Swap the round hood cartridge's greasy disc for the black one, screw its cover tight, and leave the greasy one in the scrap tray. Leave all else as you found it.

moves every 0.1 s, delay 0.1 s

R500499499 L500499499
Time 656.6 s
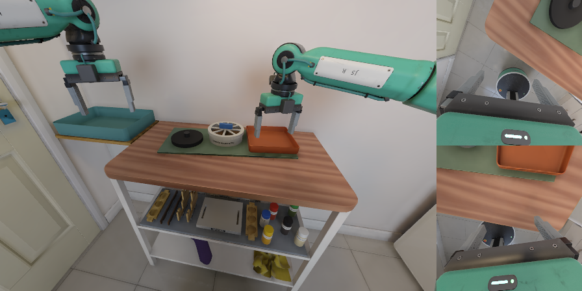C531 R545563368500600501598500522110e619523314 L423543359500600499597501522110e385502275

B503502497
B510508488
L499500499 B520516476
B531523465
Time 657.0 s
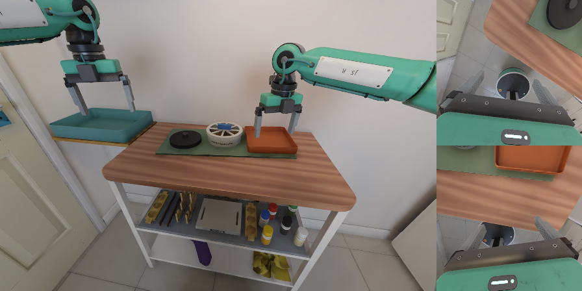C531 R545563369500600501598500522110e619523315 L423542360499600499597501522110e385502274

B540529456
B547533449
B551536443
B553538441
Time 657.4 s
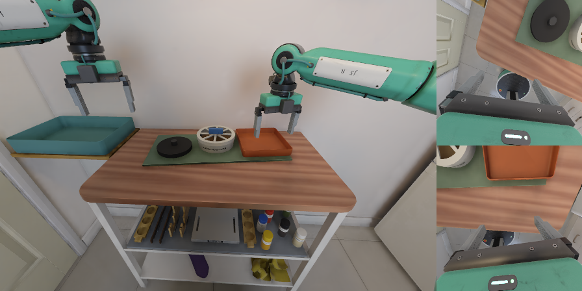C531 R545563369500600501598500522110e620523315 L423543360500600499597501522110e387502271

B553538440
B551536443
B547532448
B540528456
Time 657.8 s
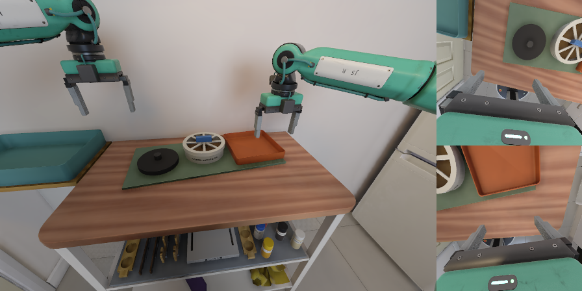C531 R545563368500600501598500522110e620523314 L423543359500600499597501522110e387502271

B531523465
B520516476
B510508488
hold
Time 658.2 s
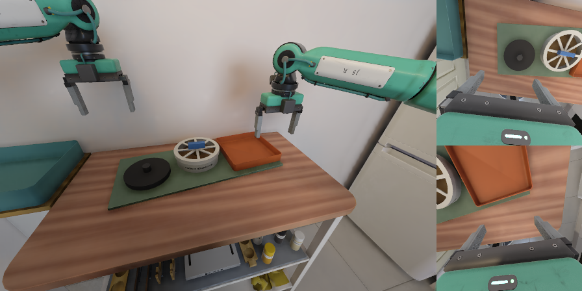C532 R545563368500600500598500522110e620523313 L423543359500600499597501522110e386502273

hold
hold
hold
hold
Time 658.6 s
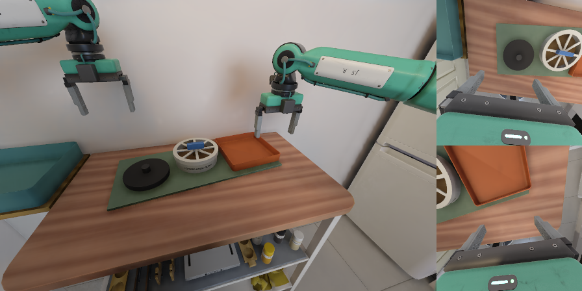C531 R545563368500600501598500522110e619523314 L423542359499600499597501522110e385502275

R499499499
hold
hold
hold
